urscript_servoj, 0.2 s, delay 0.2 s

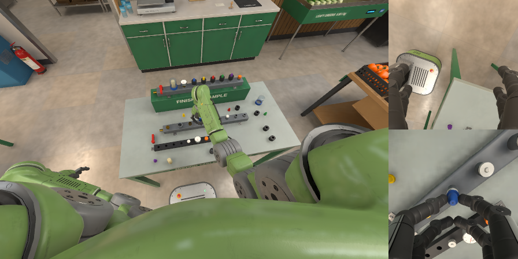R joints -9 5 37 61 134 129 -89, 536 -124 910, 0 0 -100, -61 -79 0, 13, tips 18 -15 147, 18 15 146, -18 8 144, -18 -8 143. L joints 61 -28 61 81 117 151 -104, 247 491 968, 0 0 -100, 94 33 0, 126, tips 18 74 147, 18 -74 147, -18 -74 147, -18 74 147. Torso joints 811. Base. Head -10 62. Camera 96 -10 1639, 46 -8 -88, -18 -98 0
servoj([-0.1605, 0.0859, 0.6519, 1.0574, 2.3328, 2.2477, -1.5619]) # right
rq_move(228) # right
set_thumb([0.018, -0.015, 0.147]) # right
set_index([0.018, 0.015, 0.146]) # right
set_middle([-0.018, 0.008, 0.144]) # right
set_ring([-0.018, -0.008, 0.143]) # right
servoj([1.0583, -0.4905, 1.0718, 1.4103, 2.0491, 2.6390, -1.8121]) # left
rq_move(0) # left
set_thumb([0.018, 0.074, 0.147]) # left
set_index([0.018, -0.074, 0.147]) # left
set_middle([-0.018, -0.074, 0.147]) # left
set_ring([-0.018, 0.074, 0.147]) # left
set_torso([0.811])
set_base([0.000, 0.000, 0.0000])
set_head([-0.1793, 1.0795])

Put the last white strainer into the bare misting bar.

servoj([-0.1604, 0.0857, 0.6511, 1.0574, 2.3334, 2.2468, -1.5617]) # right
rq_move(211) # right
set_thumb([0.018, -0.019, 0.147]) # right
set_index([0.018, 0.019, 0.146]) # right
set_middle([-0.018, 0.017, 0.145]) # right
set_ring([-0.018, -0.017, 0.145]) # right
set_base([0.000, 0.000, -0.0001])
set_head([-0.1808, 1.0784])
